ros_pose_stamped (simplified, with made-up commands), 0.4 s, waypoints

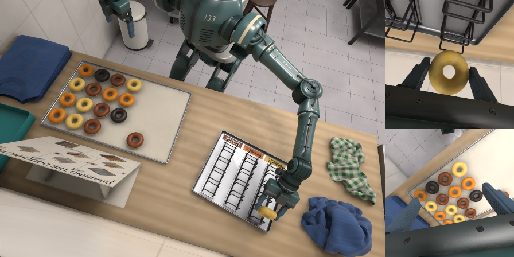R 377 -176 1107, 0 0 -100, 0 100 0, 110. L 531 674 892, 67 12 -73, -18 98 -1, 68. Base. Camera 795 430 1738, -38 -19 -91, -61 78 9
right_pose: {position: {x: 0.3771, y: -0.1758, z: 1.1069}, orientation: {x: -0.001, y: 1.000, z: 0.000, w: 0.000}}
right_gripper: {position: 0.1100}
left_pose: {position: {x: 0.5315, y: 0.6737, z: 0.8921}, orientation: {x: -0.083, y: 0.926, z: 0.030, w: 0.367}}
left_gripper: {position: 0.0677}
base: {forward: 0.0000, left: 0.0000, turn_left: 0.000}

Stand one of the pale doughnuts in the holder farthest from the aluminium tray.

right_pose: {position: {x: 0.3773, y: -0.1757, z: 1.1068}, orientation: {x: -0.001, y: 1.000, z: 0.000, w: 0.000}}
left_pose: {position: {x: 0.5377, y: 0.6750, z: 0.8528}, orientation: {x: -0.088, y: 0.926, z: 0.031, w: 0.367}}
left_gripper: {position: 0.0667}
